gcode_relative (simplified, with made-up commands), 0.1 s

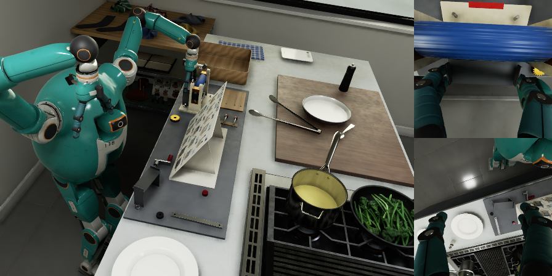R 277 -265 405, 0 0 -100, 0 100 0, 126, tips 0 -75 146, 12 74 147, -12 74 147. L 211 541 126, -1 1 -100, 21 -98 -1, 118, tips 0 68 146, 12 -67 147, -12 -67 147. Base. Camera 909 -946 1078, -28 73 -62, 90 43 10

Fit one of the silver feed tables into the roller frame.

T2 G91 G1 X-0.1 Y0.1 Z-1.0 A0.0 B0.0 C0.0 S111.6
T2 M100 (thumb) 0.0 22.0 -3.8
T2 M100 (index) 0.0 -16.8 -1.9
T2 M100 (middle) 0.0 -16.4 -2.4
